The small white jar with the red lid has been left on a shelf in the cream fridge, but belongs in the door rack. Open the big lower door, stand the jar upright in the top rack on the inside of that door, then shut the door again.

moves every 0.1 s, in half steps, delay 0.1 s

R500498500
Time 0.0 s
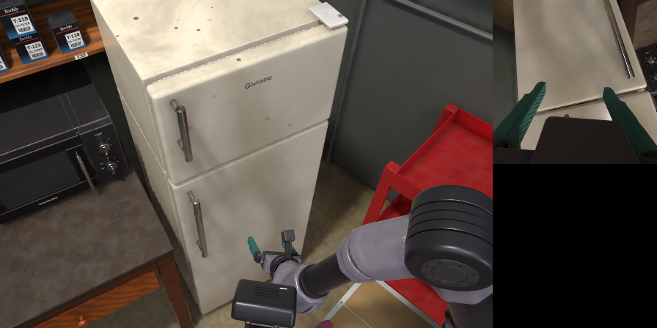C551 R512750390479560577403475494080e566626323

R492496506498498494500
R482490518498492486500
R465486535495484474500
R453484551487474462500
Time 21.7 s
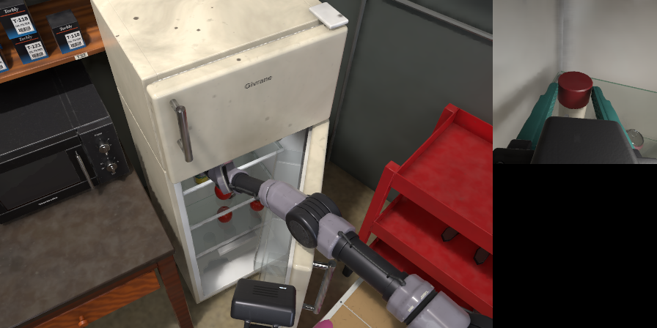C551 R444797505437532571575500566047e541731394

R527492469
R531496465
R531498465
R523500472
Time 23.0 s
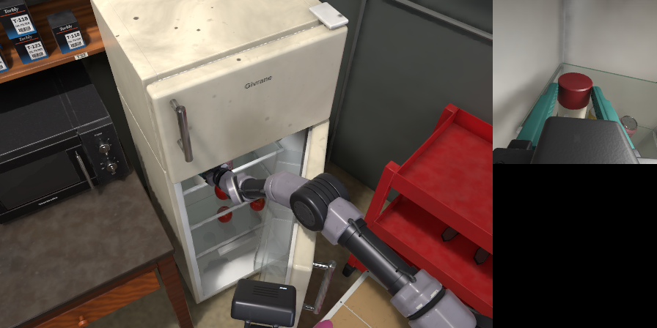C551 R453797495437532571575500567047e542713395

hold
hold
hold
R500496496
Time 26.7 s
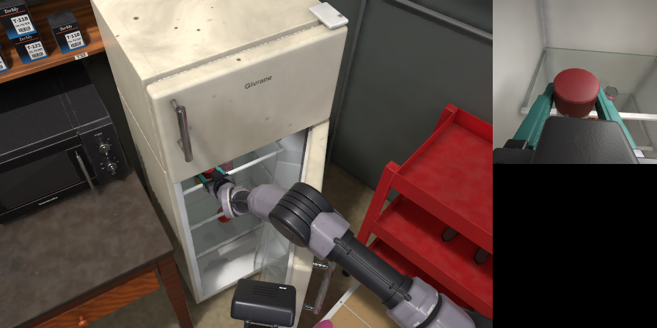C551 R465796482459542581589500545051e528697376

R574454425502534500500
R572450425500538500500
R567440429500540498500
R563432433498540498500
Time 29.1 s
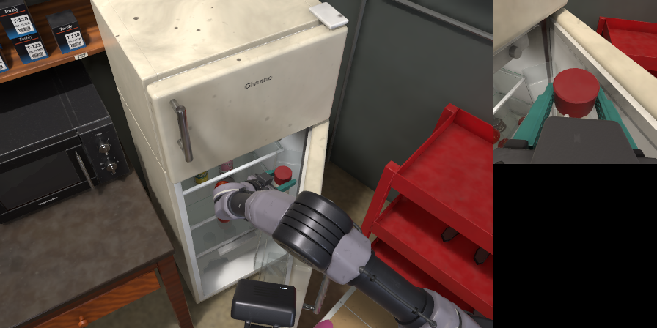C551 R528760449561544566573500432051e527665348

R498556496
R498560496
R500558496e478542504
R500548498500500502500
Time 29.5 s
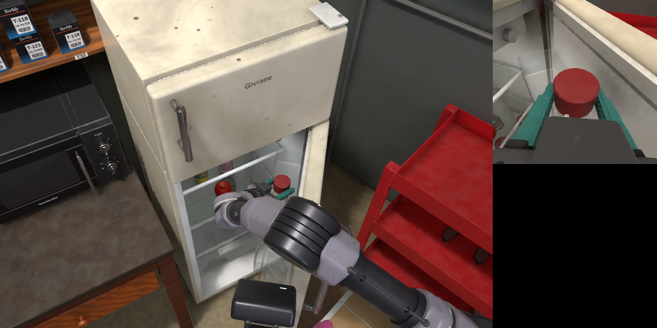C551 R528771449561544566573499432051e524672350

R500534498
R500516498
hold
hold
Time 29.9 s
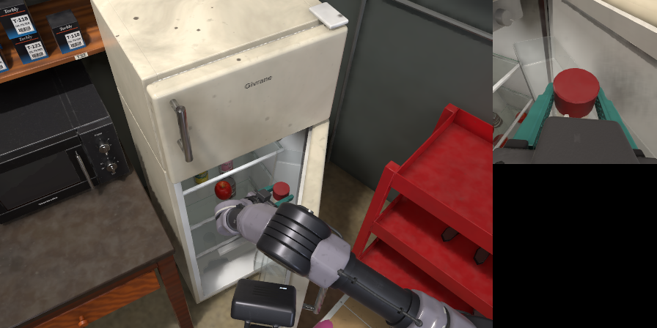C551 R528779449561545566573500432051e521678351

hold
R502498498
R502502498
R500504498
R500506498
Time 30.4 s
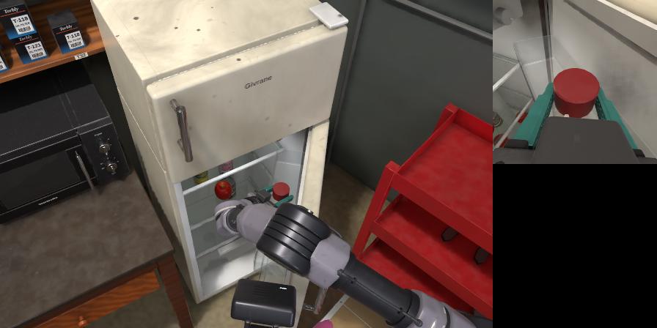C551 R528780449561545566573500432051e521678351

R500508498
R500508498
R500498498
hold
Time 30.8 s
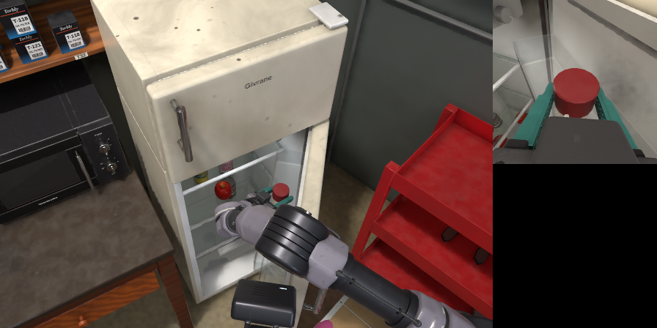C551 R528781449561544566573500432051e520680351

hold
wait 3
R500498498500500500513
hold
hold
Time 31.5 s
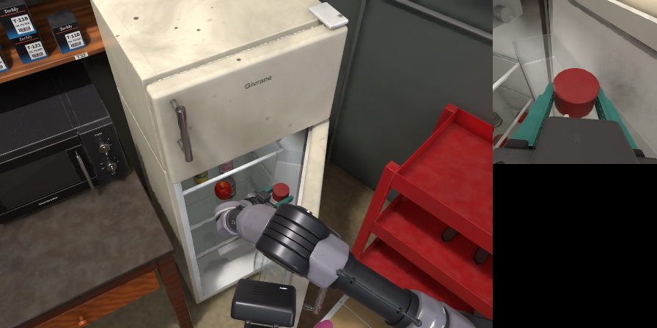C551 R528781449561544566573500432051e521679352

hold
R500494498
R500476496500498500500
R498456496500496500500
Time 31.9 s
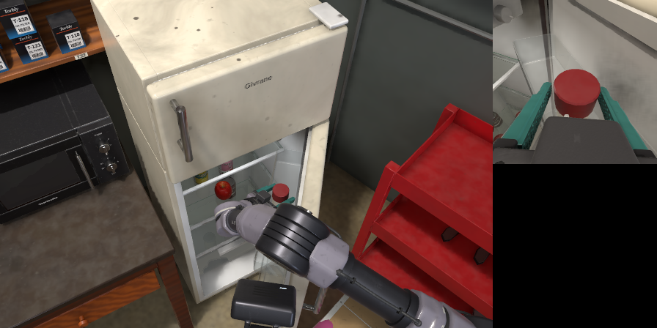C551 R528780449561544566573500432064e521679352

R494434496500492502500
R490422494498484502500
R486416490496474504500e541416465
R482420488496466504500
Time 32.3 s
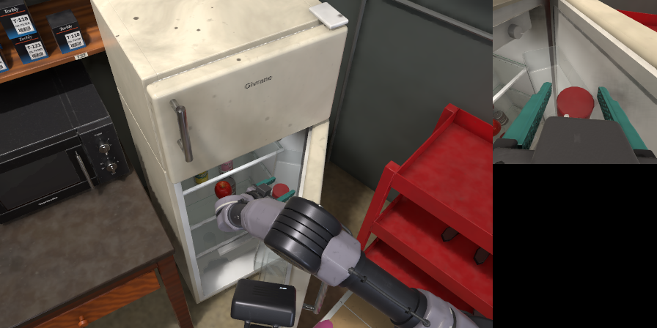C551 R526769448556545569577500437064e525668349

R484430486496462502500
R488442486496462502500
R496452486496462502500
R502458484496462502497
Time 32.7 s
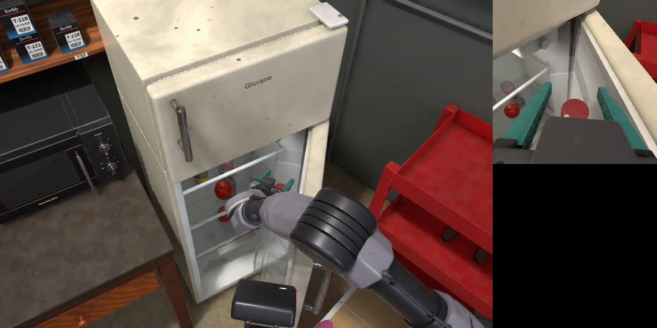C551 R523755446536549579591500458064e535652341

R514462482496460502500
R528464483496460502491
R546468483498462500500
R562470483498462500487
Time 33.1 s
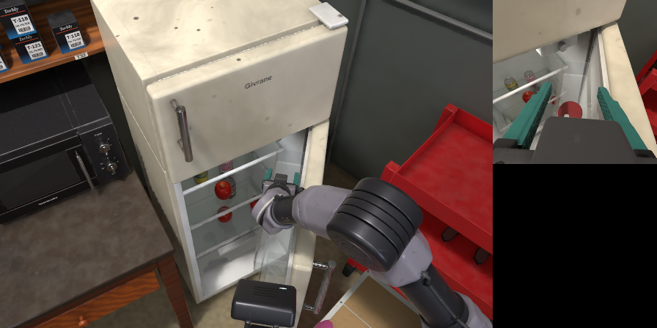C551 R526747443513552585599501485055e549639336

R576476486498460500500
R588482488500460500488
R592492490500460500500
R590500492500458500490
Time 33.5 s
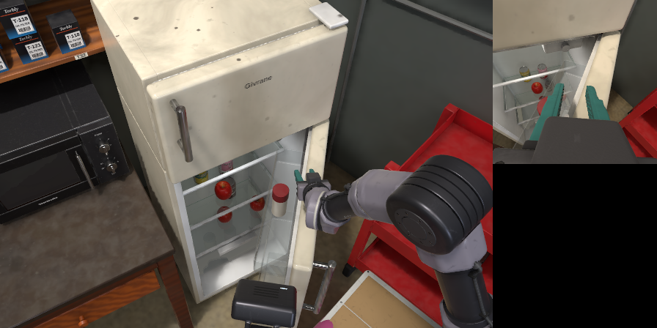C551 R541742440490552585599500512030e570627339

R584512494498458498500
R572522493496458498492
R560532493496460498500
R550540487496460498496
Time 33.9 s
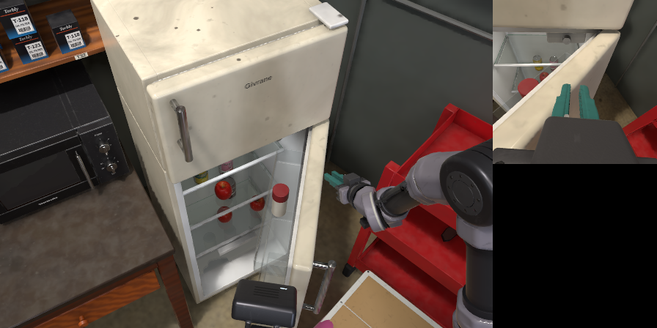C551 R558745439467553578592500539012e588624347

R536548477496458498500
R527552467496458498500e523528566
R513558454496460498500
R499560448496462496500
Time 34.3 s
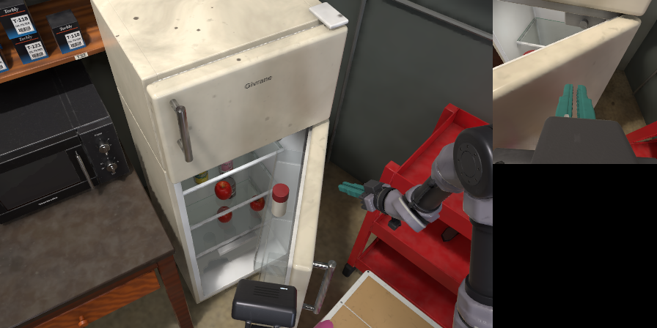C551 R567754434448556564578500563006e596628359

R477562448496464496500
R459558455498468498500
R455542473498480498500
R462524491
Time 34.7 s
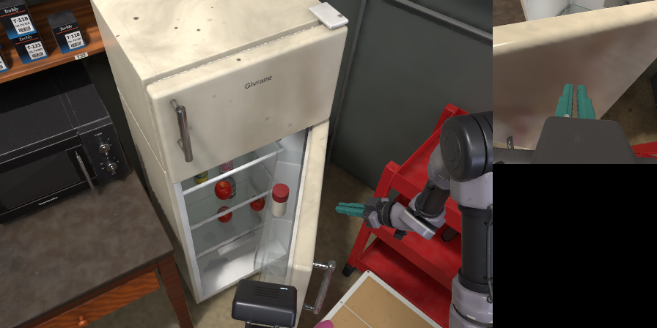C551 R564767425435558548560500580006e595635372

R476508498500496500500
hold
R498498500500500500500
hold
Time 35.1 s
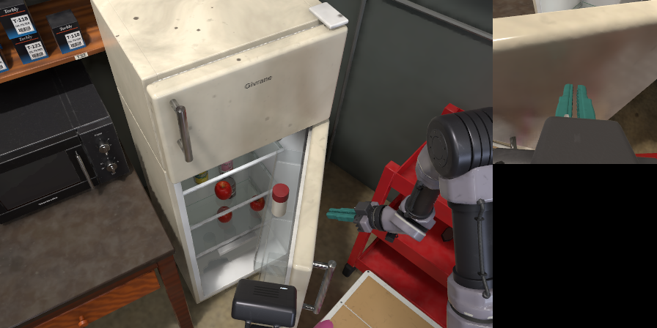C551 R559770424433559545556500583006e593638375

hold
hold
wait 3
R484498502
R470498505e476502494
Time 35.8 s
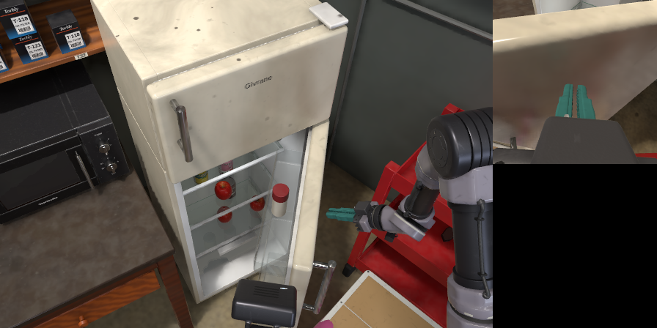C551 R558770424433559545556501583006e592638375

R462498505500502500500
R462498505500504500500
R460498503500504500500
R450498505502504500500
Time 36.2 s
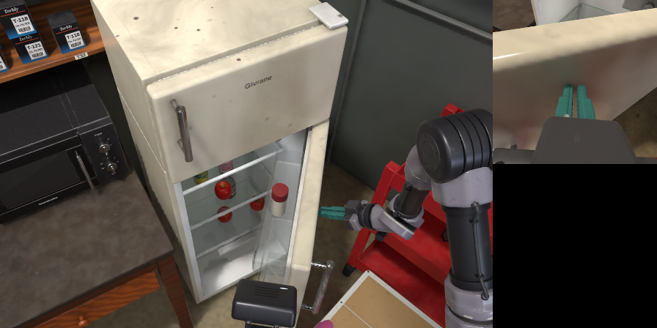C551 R551770425434559546558501582006e588638374

R442498507500506500500
R434498509500508500500
R426498513500508500500
R424498516502510502500e450508485
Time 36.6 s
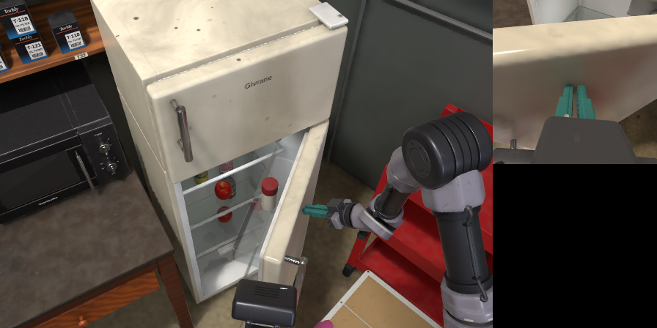C551 R539770427436559549562500579005e582638372

R424498520502510502500e450512485
R423498524502508502500e454512487
R425498529500508500500e458514489
R427498533500508500500e458514491
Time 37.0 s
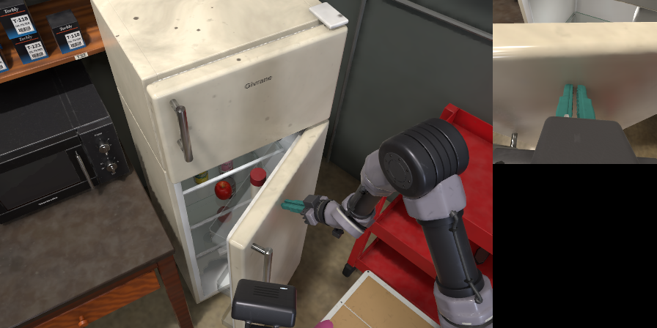C551 R524770432439558554567500575006e572640369

R431498535500510502500
R435498537502510502500
R441498539502508500500
R445498539502506500500
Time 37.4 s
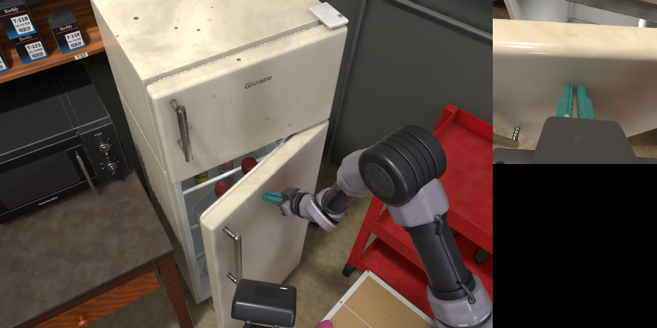C551 R511770440443558558572500570005e564643368

R451496537500506502500
R457496533500508502500
R463498531502506500500
R467498529502506500500
